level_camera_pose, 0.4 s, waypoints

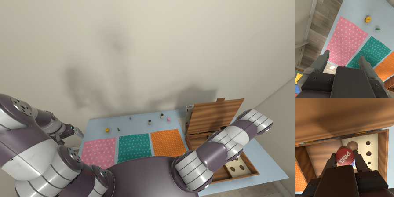R 579 801 337, -6 98 18, 99 3 15, 54. L -452 594 227, 0 100 1, 89 0 46, 94. Base. Camera 928, 0 72 69, 100 0 0
R645700334494598518599503515054 L387649307500600501589500546094 B500500500

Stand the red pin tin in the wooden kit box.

R653713336496598517599501516050
